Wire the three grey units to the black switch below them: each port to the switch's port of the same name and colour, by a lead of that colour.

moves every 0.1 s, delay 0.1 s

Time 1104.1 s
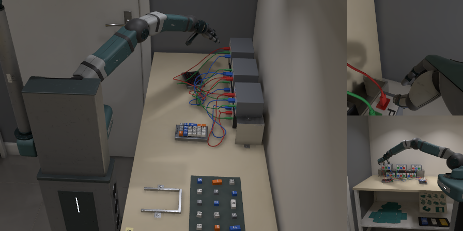C537 R555739740576565507492498600014t515527625i515567625m506544574e465681642

hold
hold
hold
R493495497500499500500t500488500i500512500
R485490493t500476500i500523500
R475483489500498500500t500466499i500533499
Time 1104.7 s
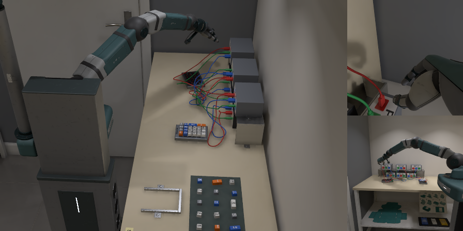C537 R554739740575565507492498600017t515525625i515569626m506544574e465679642

R468481485500498500500t500471498i500527498
R461480479500497500500i500516498
R456482473499497500500
R452487469499497500500
R451492466500497501500
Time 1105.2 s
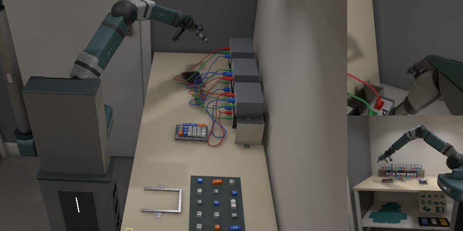C537 R537730731576565511488498599071t515488623i515605624m506544574e454658633

R452495465500497501500
R453496464499497501500
R452496464499497501500
R453496465500497501500
R458496469500497500500
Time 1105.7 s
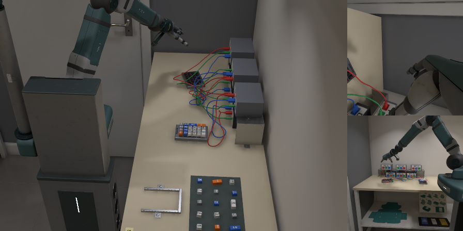C537 R512726713575565515482498598071t515488623i515604624m506544574e439640617

R464497473499497500500
R473498480499498501500
R480498486499498501500
R489499492
hold
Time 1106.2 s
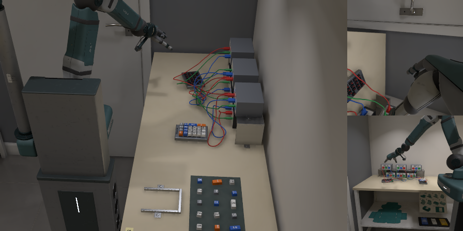C537 R494725701574565519477498597071t515488623i515604624m506544574e428633604

hold
hold
hold
hold
hold
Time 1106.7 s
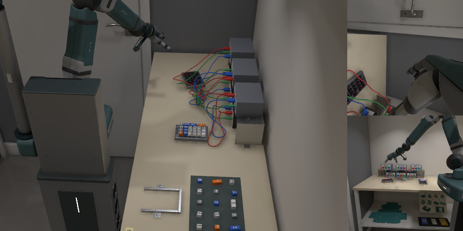C537 R494725700574565518477498597071t515488623i515604624m506544574e428633604

hold
hold
hold
hold
hold
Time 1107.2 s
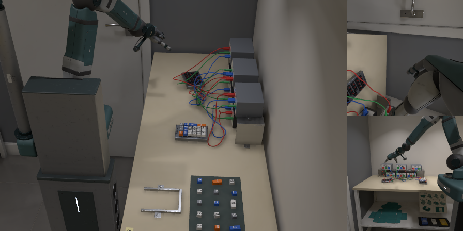C537 R494725700574565518477498597071t515488623i515604624m506544574e428633604

done
